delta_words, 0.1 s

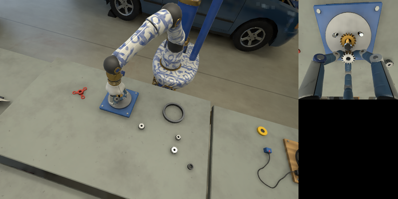R -105 695 464, -1 100 2, 67 2 -74, 30, tips 0 -22 146, 20 12 146, -20 12 145. Base. Camera 774, 9 82 56, 99 -11 0

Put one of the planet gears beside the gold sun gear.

R down 6 tipaway 0 close 14t500517492i484486490m515487491 B500500500
